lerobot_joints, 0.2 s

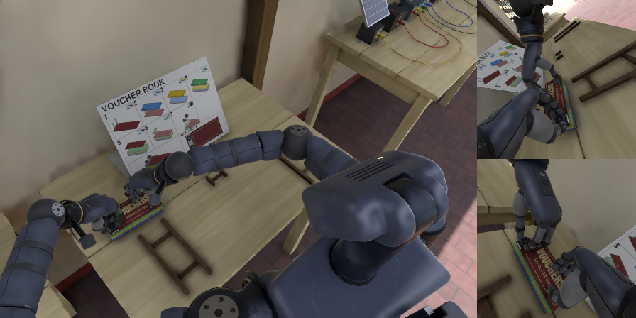R joints 82 -8 -94 71 -120 52 -133, 522 235 54, -4 8 -100, 73 68 3, 34, tips 14 24 122, 21 71 125, 4 74 124, -12 75 122, -27 77 109. L joints 73 77 -82 99 117 -55 -55, 482 337 61, 1 -4 -100, -43 90 -4, 14, tips 19 -32 124, 24 -61 125, 6 -60 124, -10 -40 61, -21 -40 55. Torso joints 621. Base. Camera -34 313 928, 52 -37 -77, -47 -88 10
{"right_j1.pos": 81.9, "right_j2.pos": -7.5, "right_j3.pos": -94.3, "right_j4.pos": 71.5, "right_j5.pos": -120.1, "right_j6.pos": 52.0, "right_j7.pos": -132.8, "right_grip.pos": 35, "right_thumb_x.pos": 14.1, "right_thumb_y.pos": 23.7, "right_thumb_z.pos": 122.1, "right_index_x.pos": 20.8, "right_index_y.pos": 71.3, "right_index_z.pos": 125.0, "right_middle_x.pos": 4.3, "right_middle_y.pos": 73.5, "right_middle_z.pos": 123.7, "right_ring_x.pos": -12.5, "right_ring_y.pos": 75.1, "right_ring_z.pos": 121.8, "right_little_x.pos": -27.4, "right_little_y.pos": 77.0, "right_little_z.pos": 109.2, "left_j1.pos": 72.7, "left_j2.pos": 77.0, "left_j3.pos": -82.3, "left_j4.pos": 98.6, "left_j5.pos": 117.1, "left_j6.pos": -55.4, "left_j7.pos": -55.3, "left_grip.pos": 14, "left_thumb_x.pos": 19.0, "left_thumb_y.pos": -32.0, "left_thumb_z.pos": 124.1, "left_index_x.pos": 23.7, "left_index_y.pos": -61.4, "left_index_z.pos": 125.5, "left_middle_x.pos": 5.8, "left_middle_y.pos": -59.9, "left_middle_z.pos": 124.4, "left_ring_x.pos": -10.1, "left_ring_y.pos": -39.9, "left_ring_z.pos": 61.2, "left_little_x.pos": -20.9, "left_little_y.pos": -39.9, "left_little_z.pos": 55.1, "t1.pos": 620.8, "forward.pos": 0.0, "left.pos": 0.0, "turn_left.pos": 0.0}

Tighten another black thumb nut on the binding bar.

{"right_j1.pos": 79.9, "right_j2.pos": -7.8, "right_j3.pos": -95.7, "right_j4.pos": 69.9, "right_j5.pos": -121.3, "right_j6.pos": 50.4, "right_j7.pos": -132.7, "right_grip.pos": 32, "right_thumb_x.pos": 15.1, "right_thumb_y.pos": 26.7, "right_thumb_z.pos": 123.1, "right_index_x.pos": 20.8, "right_index_y.pos": 70.7, "right_index_z.pos": 124.9, "right_middle_x.pos": 4.4, "right_middle_y.pos": 73.2, "right_middle_z.pos": 124.9, "right_ring_x.pos": -12.4, "right_ring_y.pos": 74.6, "right_ring_z.pos": 121.7, "right_little_x.pos": -27.3, "right_little_y.pos": 76.7, "right_little_z.pos": 109.2, "left_j1.pos": 71.4, "left_j2.pos": 70.5, "left_j3.pos": -78.8, "left_j4.pos": 88.8, "left_j5.pos": 122.9, "left_j6.pos": -70.5, "left_j7.pos": -76.5, "left_grip.pos": 0, "left_thumb_x.pos": 18.0, "left_thumb_y.pos": -65.0, "left_thumb_z.pos": 109.1, "left_index_x.pos": 20.7, "left_index_y.pos": -42.4, "left_index_z.pos": 118.5, "left_middle_x.pos": 5.8, "left_middle_y.pos": -45.9, "left_middle_z.pos": 118.4, "left_ring_x.pos": -10.1, "left_ring_y.pos": -40.9, "left_ring_z.pos": 58.2, "left_little_x.pos": -20.9, "left_little_y.pos": -39.9, "left_little_z.pos": 53.1, "t1.pos": 620.0, "forward.pos": 0.1, "left.pos": 0.0, "turn_left.pos": 0.0}
